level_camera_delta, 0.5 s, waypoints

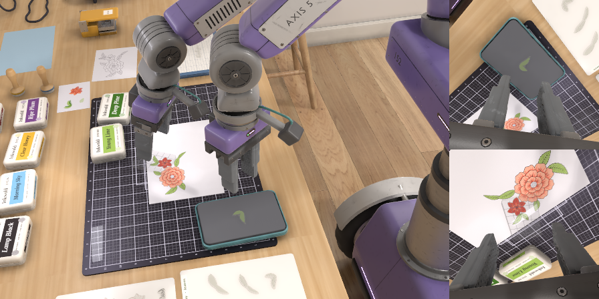R -169 657 727, -20 98 7, -33 0 -94, 69. L -6 605 575, -1 100 0, -69 0 -72, 36. Camera 1487, -3 69 72, 100 5 0

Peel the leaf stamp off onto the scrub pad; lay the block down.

R505460499500500500500
